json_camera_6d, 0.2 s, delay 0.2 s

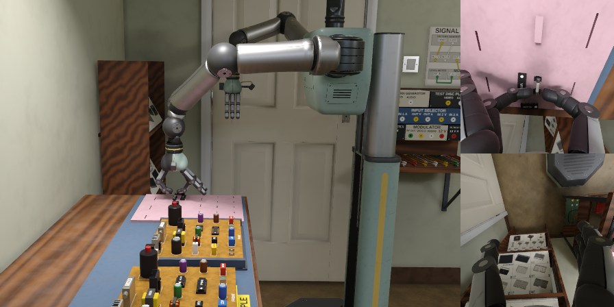R 9 -175 1999, -1 98 19, 0 19 -98, 126, tips 0 -75 145, 23 74 147, 0 74 147, -23 74 147. L -193 139 1599, -1 98 19, -100 -1 -1, 12, tips 0 16 129, 23 -102 129, 0 -14 131, -23 -103 129. Base. Camera 1237, 1 -98 -19
{"right": {"position": [0.009, -0.175, 1.999], "rotation": [1.000, 0.011, 0.006, 0.003, 0.191, -0.981], "gripper": 0.126, "thumb": [0.000, -0.075, 0.145], "index": [0.023, 0.074, 0.147], "middle": [0.000, 0.074, 0.147], "ring": [-0.023, 0.074, 0.147]}, "left": {"position": [-0.193, 0.139, 1.599], "rotation": [0.009, 0.192, -0.981, -1.000, -0.010, -0.011], "gripper": 0.012, "thumb": [0.000, 0.016, 0.129], "index": [0.023, -0.102, 0.129], "middle": [0.000, -0.014, 0.131], "ring": [-0.023, -0.103, 0.129]}, "base": [0.000, 0.000, 0.000]}

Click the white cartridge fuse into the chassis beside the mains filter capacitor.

{"right": {"position": [0.009, -0.175, 1.999], "rotation": [1.000, 0.011, 0.006, 0.003, 0.191, -0.982], "gripper": 0.126, "thumb": [0.000, -0.075, 0.145], "index": [0.023, 0.074, 0.147], "middle": [0.000, 0.074, 0.147], "ring": [-0.023, 0.074, 0.147]}, "left": {"position": [-0.193, 0.151, 1.601], "rotation": [0.009, 0.192, -0.981, -1.000, -0.010, -0.011], "gripper": 0.012, "thumb": [0.000, 0.016, 0.129], "index": [0.023, -0.103, 0.130], "middle": [0.000, -0.014, 0.131], "ring": [-0.023, -0.103, 0.129]}, "base": [0.000, 0.000, 0.000]}
